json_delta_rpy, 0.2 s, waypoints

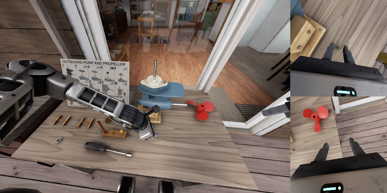R 357 -439 232, 34 0 -94, 0 -100 0, 66. L 345 -18 47, 17 -48 -86, -94 -33 0, 30. Base. Head 5 45. Camera 121 7 511, 71 6 -71, 9 -100 0

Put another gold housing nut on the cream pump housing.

{"right": {"position": {"x": -0.3, "y": 0.1, "z": 0.0}}, "left": {"position": {"x": 0.0, "y": -0.1, "z": -1.9}, "rotation": {"roll": 0.0, "pitch": 0.0, "yaw": -1.7}}}
